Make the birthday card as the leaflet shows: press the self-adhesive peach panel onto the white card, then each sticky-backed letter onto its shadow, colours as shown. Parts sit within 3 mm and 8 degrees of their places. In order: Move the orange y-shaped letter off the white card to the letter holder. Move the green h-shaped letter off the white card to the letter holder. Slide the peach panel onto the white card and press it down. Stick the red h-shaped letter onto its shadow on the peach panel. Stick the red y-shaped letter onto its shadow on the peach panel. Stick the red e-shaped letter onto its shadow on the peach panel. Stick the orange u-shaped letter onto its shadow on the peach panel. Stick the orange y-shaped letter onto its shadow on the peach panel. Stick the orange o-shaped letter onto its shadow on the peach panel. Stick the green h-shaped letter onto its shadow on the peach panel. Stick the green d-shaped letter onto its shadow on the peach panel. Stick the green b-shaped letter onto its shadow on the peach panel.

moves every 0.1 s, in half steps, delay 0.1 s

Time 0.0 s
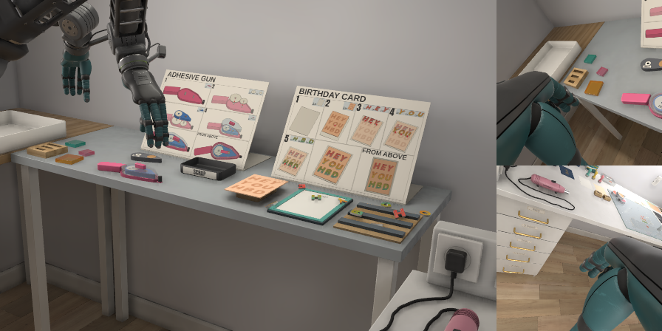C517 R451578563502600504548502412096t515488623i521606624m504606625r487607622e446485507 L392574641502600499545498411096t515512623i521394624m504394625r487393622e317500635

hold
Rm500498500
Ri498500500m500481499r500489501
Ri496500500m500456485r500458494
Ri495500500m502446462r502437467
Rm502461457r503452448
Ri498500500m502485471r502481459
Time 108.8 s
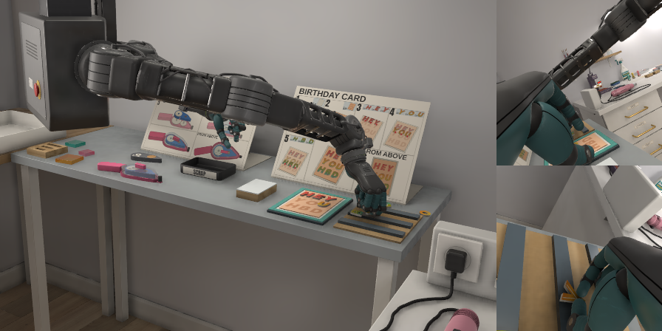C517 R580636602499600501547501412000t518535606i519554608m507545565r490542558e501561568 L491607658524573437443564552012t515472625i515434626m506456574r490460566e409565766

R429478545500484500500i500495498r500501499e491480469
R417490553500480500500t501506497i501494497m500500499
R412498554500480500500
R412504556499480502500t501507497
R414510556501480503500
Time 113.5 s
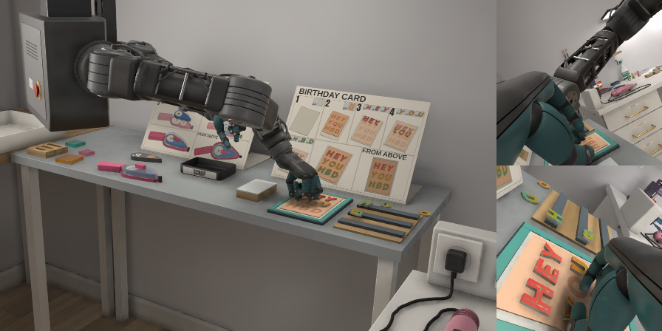C517 R543639627509599492573488433008t517531605i518564608m507544574r490540566e500561565 L492607658524573437443564552012t515472625i515434626m506456574r490460566e409565766

R517476496500494500500t500488503i499506500e498482489
R537460493500488500500t500495500e496476483
R567458488502478501500t500501499e492476476
R591466482501472503500e491476473
R603474478501468503500
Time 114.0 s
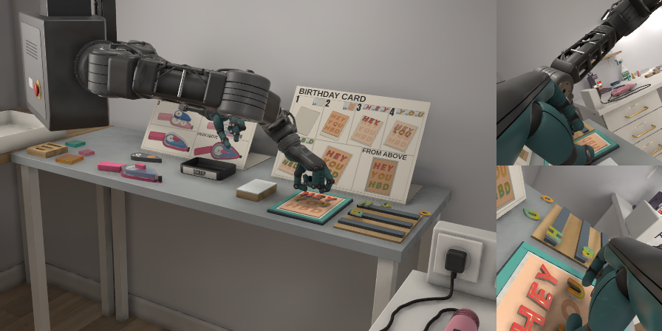C517 R551632626509599494579489440024t517519607i517572608m507544574r490540566e499557562 L491607658524573437443564552012t515472625i515434626m506456574r490460566e409565766

R609480478502466501500t500501500
R611488479502466501500
R609496480501466503500
R604504481503466503500e508504518
R599508483504468501500e509506525
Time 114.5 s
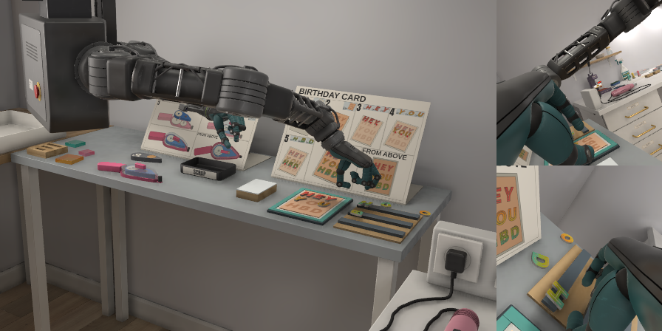C517 R580628620507600497594492467022t517521607i517572608m507544574r490540566e499555560 L491607658524573437443564552012t515472625i515434626m506456574r490460566e409565766

R579516486503476499500e512510530
R551522490501484498500
R526516495501490498500
hold
hold
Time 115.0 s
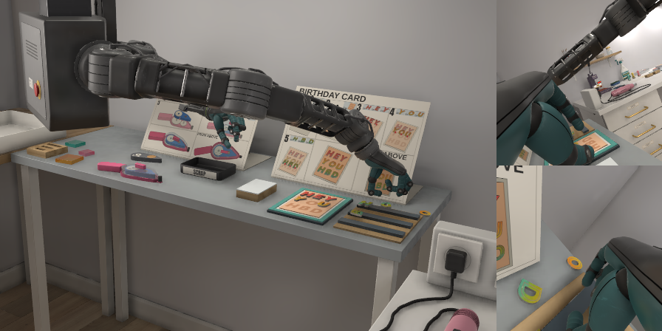C517 R597631617507600500599494486022t517521607i517572608m507544574r490540566e501558566 L491607658524573437443564552012t515472625i515434626m506456574r490460566e409565766

hold
hold
R498502495500502500500 B500500501
R498502489 B500500504
R497500480500502500500 B500500507
R496500473500504500500 B500500510
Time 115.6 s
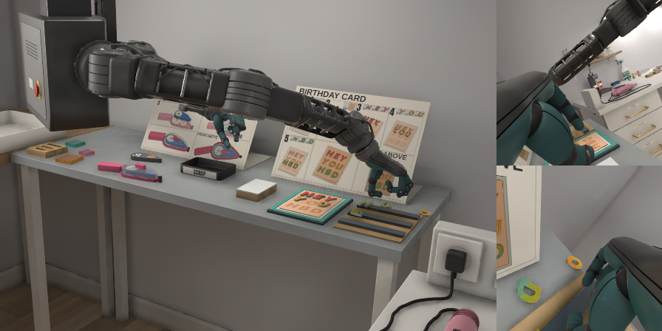C517 R597632617507600500599493486022t517521607i517572608m507544574r490540566e501558566 L491607658525573437443564551012t515472625i515434626m506456574r490460566e408565766

R495500464500506500500 B500500512
R493500457499506502500 B500500514
R493500448499506502500 B500500516
R492500443500508500500 B500500518
R491500441500508500500 B500500520
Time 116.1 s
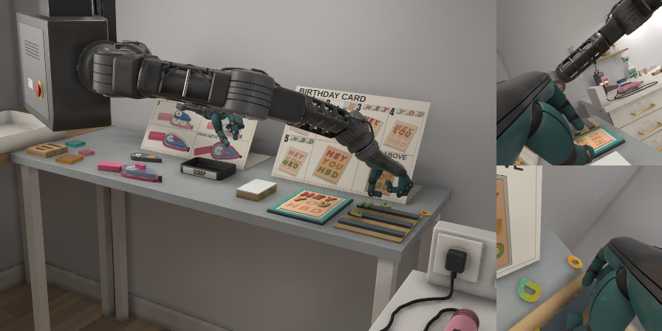C517 R597631616506600500599494486022t517521607i517572608m507544574r490540566e502557564 L490607663528573438440564549012t515472625i515434626m506456574r490460566e402565767

R491500436500508500500 B500500521
R491500434500510500500 B500500522
R490500432500510500500 B500500523
R490500432500510500500 B500500524
R491500430500510500500 B500500524
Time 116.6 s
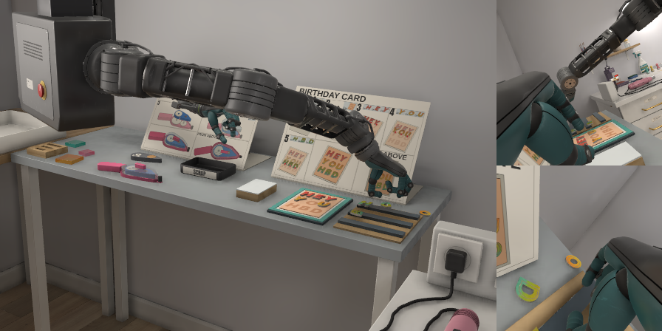C517 R597631616507600500599493485022t517521607i517572608m507544574r490540566e504557562 L488607672533573440436564544012t515472625i515434626m506456574r490460566e392565768

R490500432500508500500e479490460 B500500523
R489500434500508500500 B500500522
R491500436500510500500 B500500521
R491502441499508502500 B500500520
R493500446500506500500 B500500518
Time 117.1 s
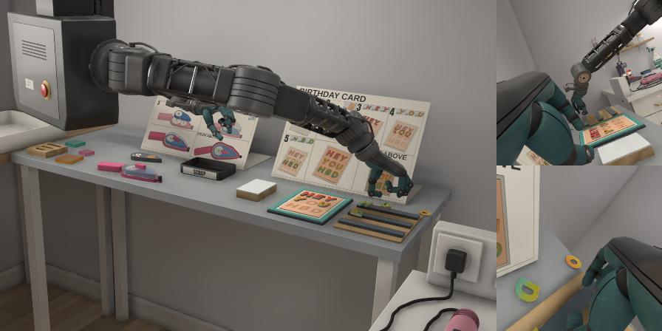C517 R597631616507600500599493485022t517521607i517572608m507544574r490540566e505555562 L485607681538573443433564538012t515472625i515434626m506456574r490460566e381565768

R495500453500506500500 B500500516
R495500457500506500500 B500500514
R494500466500506500500 B500500512
R496500473 B500500509
R498500482500502500500 B500500506
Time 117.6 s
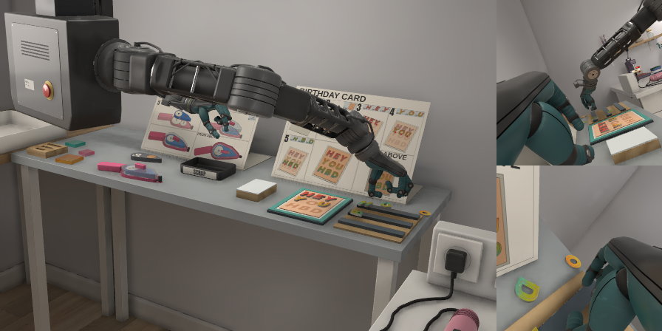C517 R597631616507600500599493485022t517521607i517572608m507544574r490540566e505555561 L483607686541573446431564534012t515472625i515434626m506456574r490460566e374565767

R500500489 B500500504
hold
R500500500
hold
hold
hold
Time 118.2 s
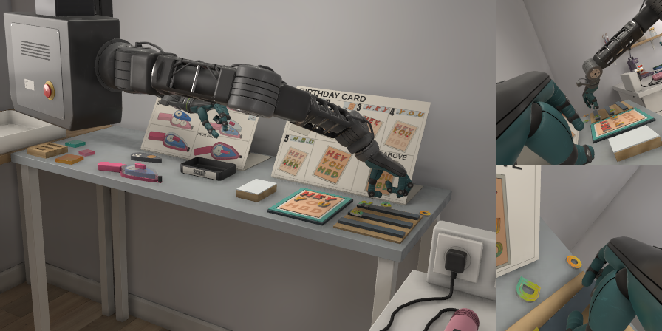C517 R597631616507600500599493486022t517521607i517572608m507544574r490540566e505555561 L482607688541573446430564533012t515472625i515434626m506456574r490460566e372565767

R513496501
R530494499501498503500
R552502499500496504500
R565512498500496506500
R571520500502494507500
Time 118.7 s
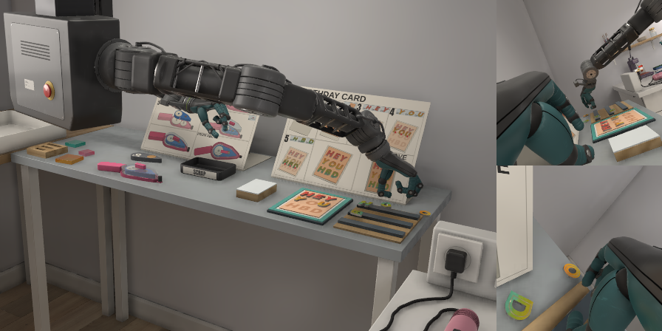C517 R605632616504600501599496487022t517521607i517572608m507544574r490540566e508555566 L482607688541573446430564533012t515472625i515434626m506456574r490460566e372565767

R572524498502494507500
R556524498500496504500
R537522499499498502500
R518516498
hold
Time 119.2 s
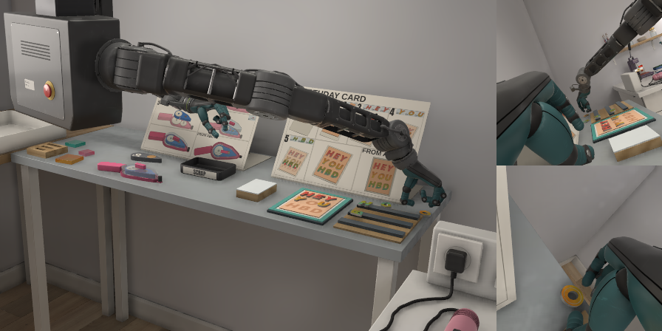C517 R619638616498600502600502491022t517521607i517572608m507544574r490540566e514561584 L482607688541573446430564533012t515472625i515434626m506456574r490460566e372565767

hold
hold
hold
R510510502500494500500
R518518503500488500500
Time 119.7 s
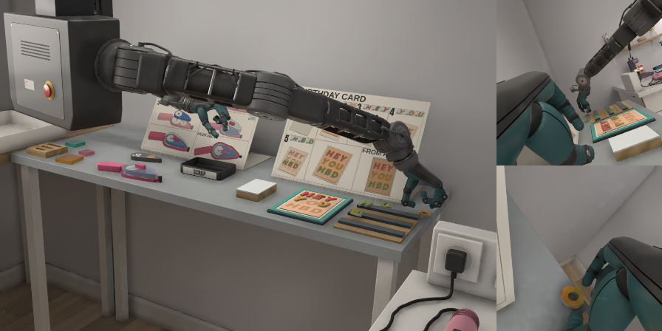C517 R619638616499600502600501492022t517521607i517572608m507544574r490540566e515562585 L482607688541573446430564533012t515472625i515434626m506456574r490460566e372565767

R513522505
R506518502
R501514498
R500508500
hold
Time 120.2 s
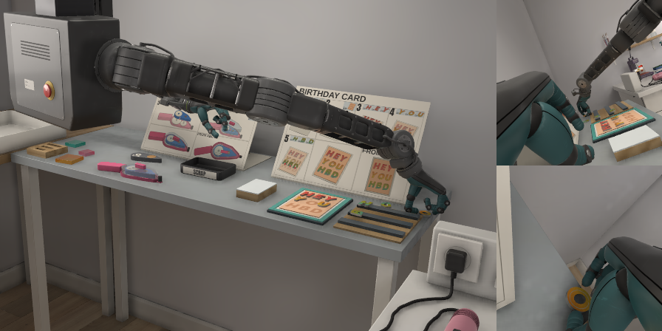C517 R622643617499600502600502497022t517521607i517572608m507544574r490540566e515566592 L482607688541573446430564533012t515472625i515434626m506456574r490460566e372565767

R500504500
Rt499501500
hold
Rt500505500i501495500
hold
Ri501495500
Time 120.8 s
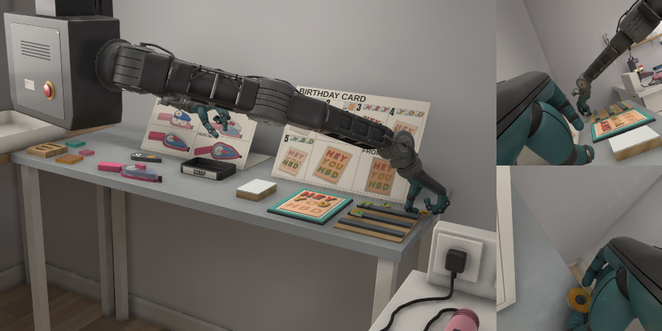C517 R622643617498600502600502497020t517522607i517571608m507544574r490540566e515566592 L482607688541573446430564533012t515472625i515434626m506456574r490460566e372565767

Rt500503500i500495500
Ri500495500
Rt500503500i500495500
Rt500500499i500499499
Rt500503498i501497498m500500499r500500499
Rm500500497r500500497
Rt500504499i501495499
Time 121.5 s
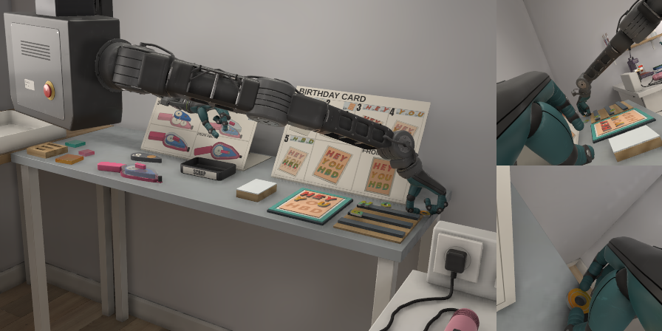C517 R622643617498600502600502497013t517525606i518564608m507544573r490540566e515567592 L482607688541573446430564533012t515472625i515434626m506456574r490460566e372565767

Rm500500497r500500497
Rm500500497r500500497
Ri501495498m500500497r500501498
hold
R500502500
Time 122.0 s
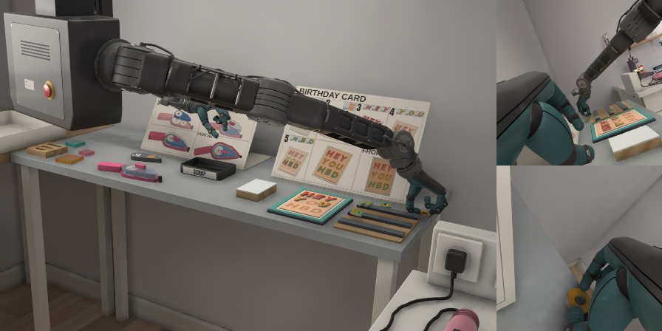C517 R622643617498600502600502497013t518526607i518564608m507544568r490541561e515566592 L482607688541573446430564533012t515472625i515434626m506456574r490460566e372565767

R500498500
R497490501
R484472502500508500500i500494497m500500499r500501499
R464458503500520500500t499502498i500495497m500500498r500501498
R436458505500536500500
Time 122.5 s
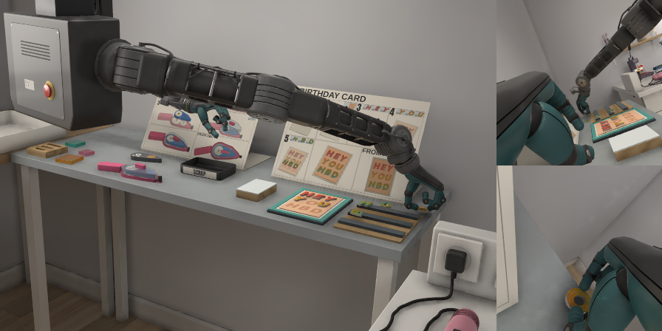C517 R619639617499600502600501492012t518527607i517564608m507544567r490542560e515564588 L482607688541573446430564533012t515472625i515434626m506456574r490460566e372565767

R412468511500550500500
R399478512499558502500t500503498i501494497m500501499r500500499e485468451
R396482513499560502500t500504498i501493497m500501498r500501498e487480467
R396486513499560502500e493490480
R394494512499560502500t500505498i502492497m500500498r500501498
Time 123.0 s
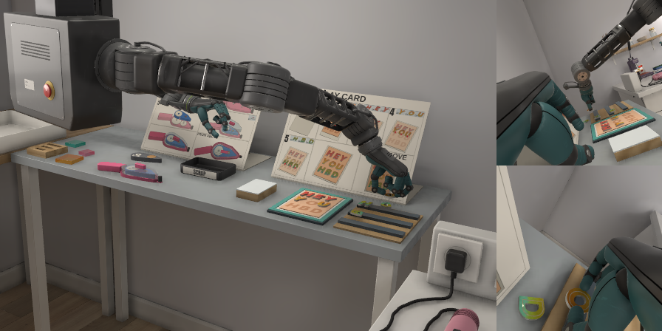C517 R595631620501600501585500447013t518527607i517564608m507545564r490543557e511555572 L482607688541573446430564533012t515472625i515434626m506456574r490460566e372565767

R394498514499560502500t500505497
R394504514499562502500i501492497
R394508514499562504500
R394512514499560504500
R396516513499558504500
